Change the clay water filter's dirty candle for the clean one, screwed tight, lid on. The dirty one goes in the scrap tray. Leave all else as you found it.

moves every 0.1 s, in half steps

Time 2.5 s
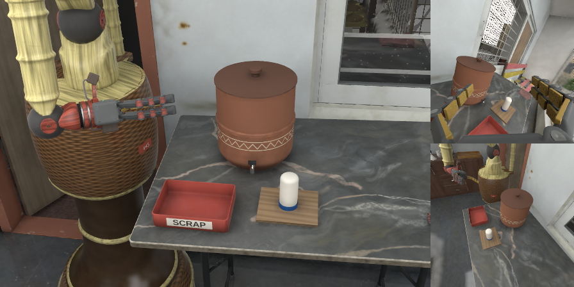C534 R467644508593507536535459416132e403540514

R499496503
R502496506501500502500
R506496513501500504460
R515496523504502509460
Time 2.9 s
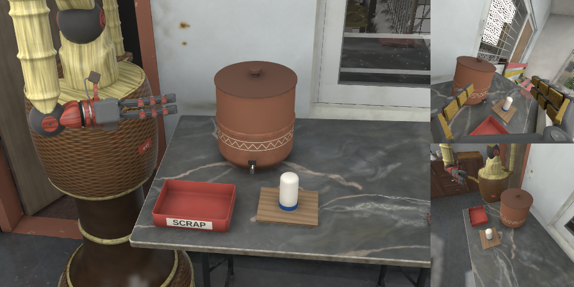C534 R468644509593509536536461416131e403539515

R525494534505502516460
R536494548510502522460
R545492559511502528460
R551492567513504535460
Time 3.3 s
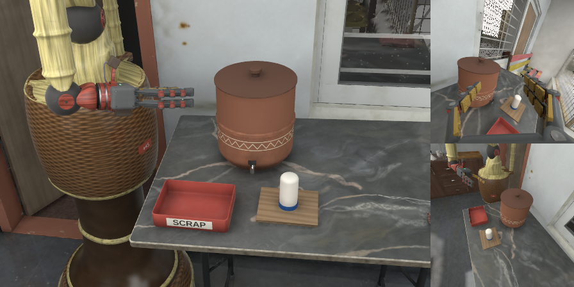C534 R476643518591522535540474412099e409531525

R553490570514504536460
R555492574514504536461
R558492574511504536500
R559490576508504535500
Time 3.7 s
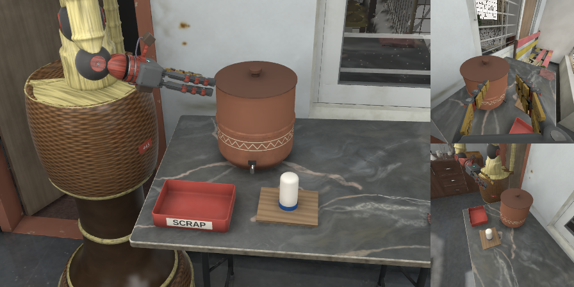C534 R489642533584541535542492409063e416519545

R559490579503502534500
R561490582497502533500e499464615
R563490583492502532500e487472611
R563488583489502531500e475482600
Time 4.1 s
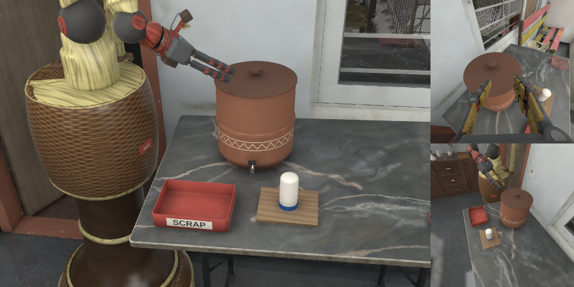C534 R502641550573560532541500409056e416512568

R561488579488502529500
R556490568488502525500
R548490555490500521500
R535490539493500514500
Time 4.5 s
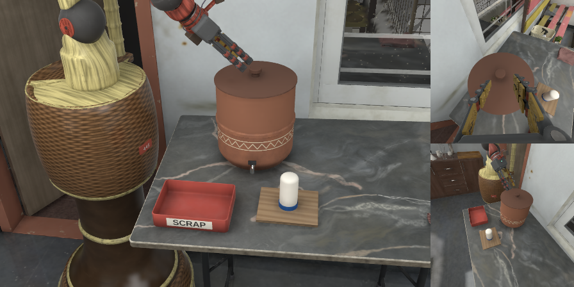C534 R514640563561574526539500408056e413509579

R522492526495500508500
R509494513498500504500
hold
R498496501
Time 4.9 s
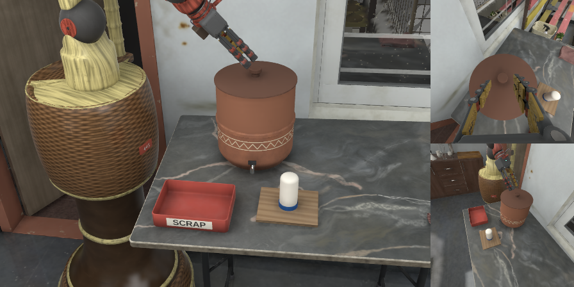C534 R516639566559577525539500408056e413508580

hold
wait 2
R494496499
R493494500
hold
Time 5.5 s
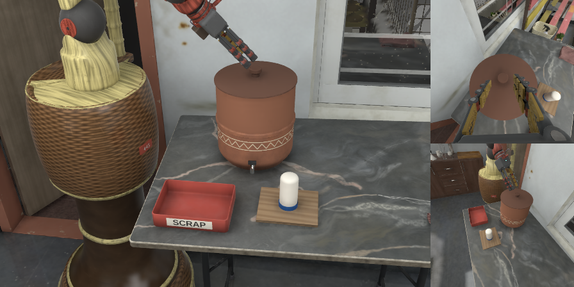C534 R516639566559577525539500408056e412508580

hold
hold
R502502499
R506508501
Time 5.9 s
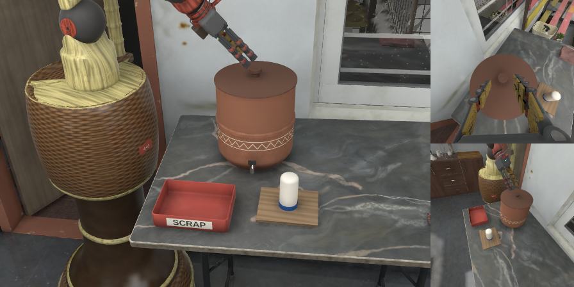C534 R516639566559577525539500408056e413508580

R515518505
R522528507
R527532509
R524530508500502500500
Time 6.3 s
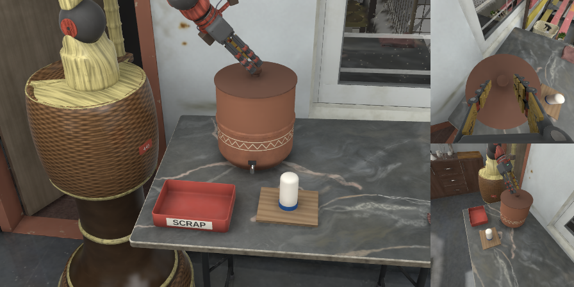C534 R520644567559577525539500408056e420510577

R519524507
R509518506500500500460
R505508504499500498460
R501504502500500500460
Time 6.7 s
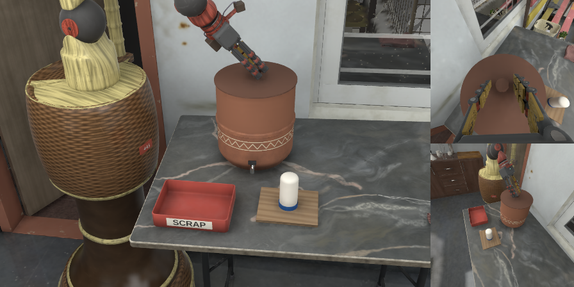C534 R524649569559577525539500408056e425512576

hold
R499498498
R499498498499500498460
R497496499499500498460
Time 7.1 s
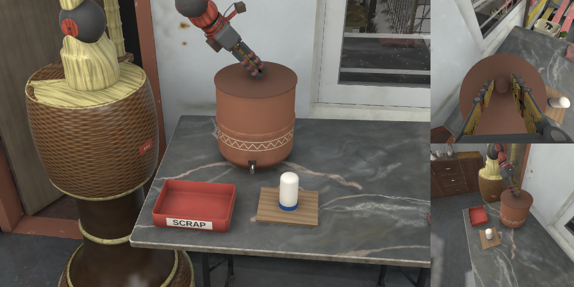C534 R525650569559577525539500408043e426513576

R496496501502500499461
hold
hold
R496496498500500500500
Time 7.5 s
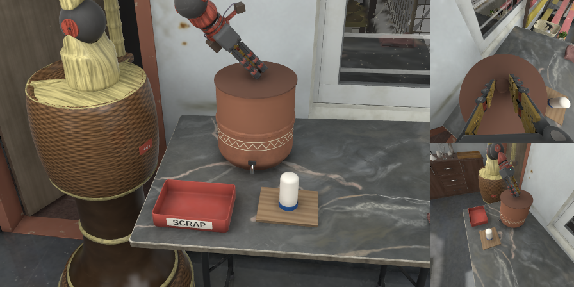C534 R525650569559577525539500408035e426513576

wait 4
R496494498
hold
hold
R497494499
hold
hold
R497488499
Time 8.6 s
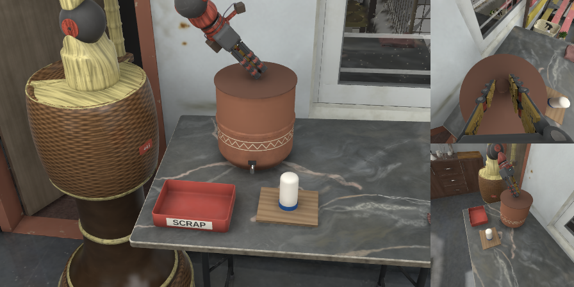C534 R524650569559577525539500408035e426513576

R499480498
R508472495
R520468490
R537464480
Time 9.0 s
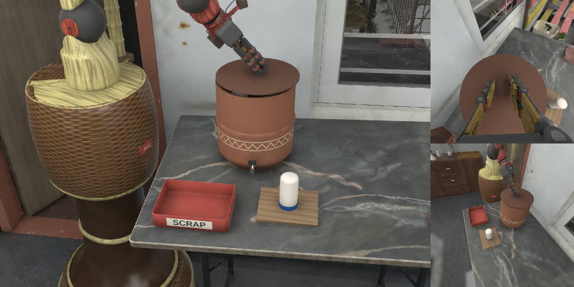C534 R527646568559577525539500408035e425512576

R555464471502498499500
R576472463
R588484459499498498500
R596490457499498498500
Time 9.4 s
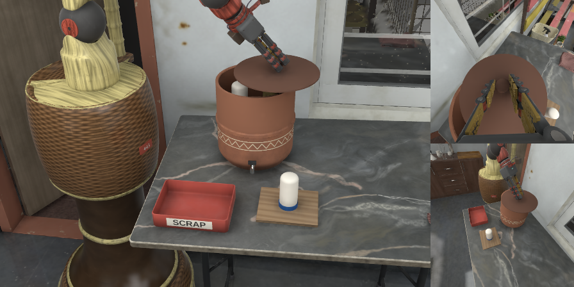C534 R541642561558577526541501409035e434513572

R596490457501496497500
R598490456
R598490456499498496500
R599490454498498497500
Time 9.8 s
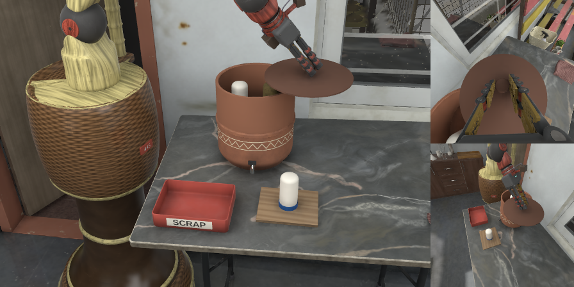C534 R562642552557577528543501410035e450519565

R598494456
R588504459501498497500
R575518465501496497500
R556538473
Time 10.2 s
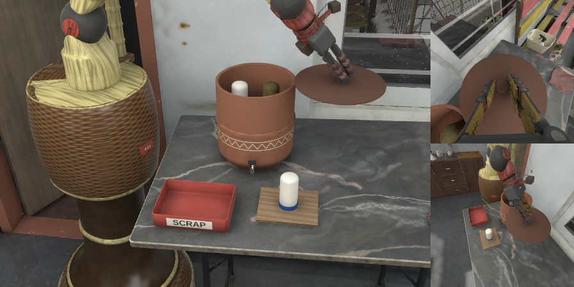C534 R581644544556577529545501411035e464528558

R540558481499498496500
R520580490501496497500
R510592493
R504604495500496500500
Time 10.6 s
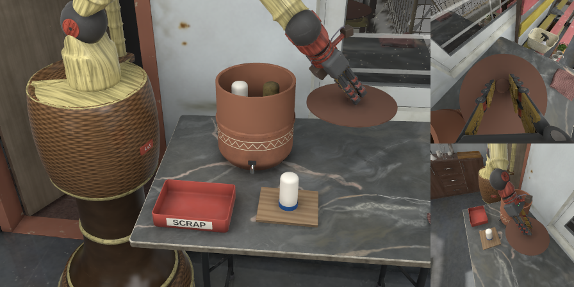C534 R588658541556577531548501412035e475539553

R502608496499496498500
R501608497499496498500
R501604497
R501602497500498500500
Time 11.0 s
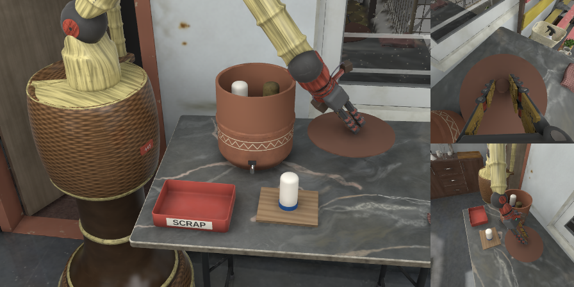C534 R590684540556577532550500414035e485554548

R501600497500496500500
R499588496
R498576497
R496556498499500498500
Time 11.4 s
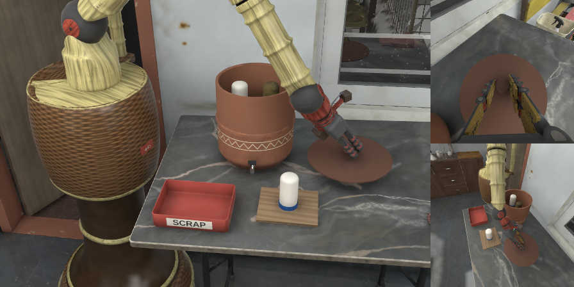C534 R591703540555577534552500415035e492568545

R496542501
R494528502
R496514501
R494506499
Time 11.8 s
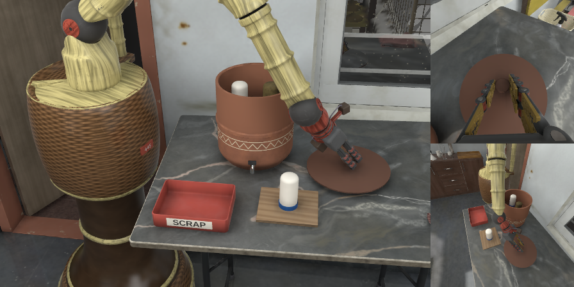C534 R591711540555577533552500415035e494574544

R496500498
R494496499502500499500
hold
R497494499
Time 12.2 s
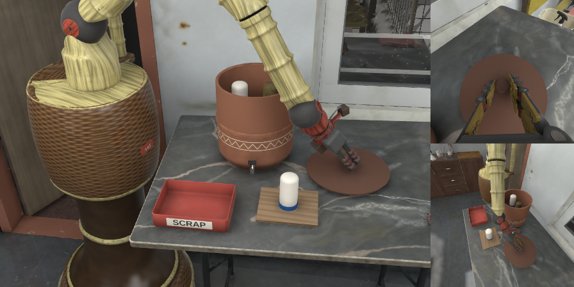C534 R591712540555577534552500415035e494575544

R497494499
hold
R496498501
R496500501
R497494499
hold
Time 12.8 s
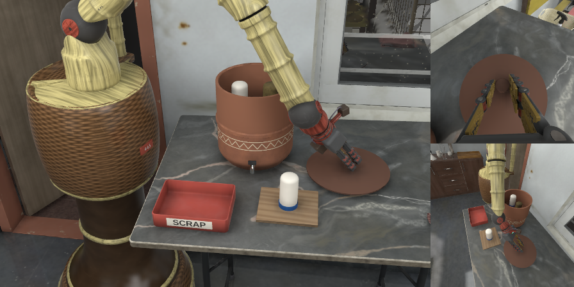C534 R591712540555576534552500415035e495575544

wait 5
R498496501500500500525
hold
hold
hold
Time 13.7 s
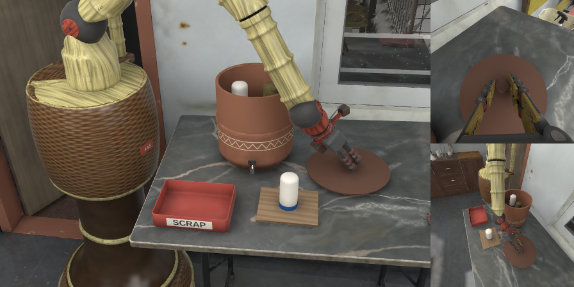C534 R591712540555577533552500415037e495575544

R496496501
hold
hold
hold
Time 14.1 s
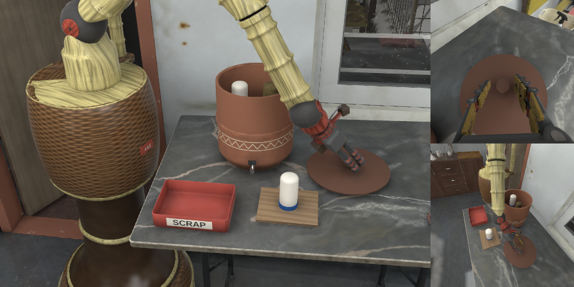C534 R591712540555577533552500415060e495575544

hold
R494490499
R493482497
R489464498498500501500
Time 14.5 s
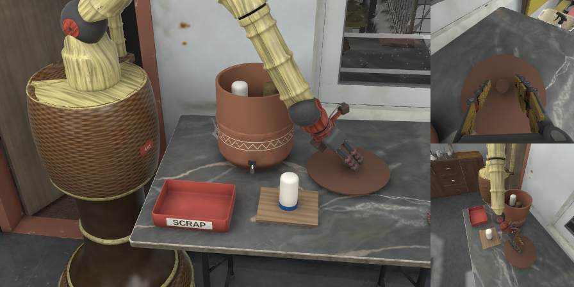C534 R590710540555577533552500415060e494574544

R481450500498502504504
R474432505497506507500
R468420509498508511500
R463408512494510516500
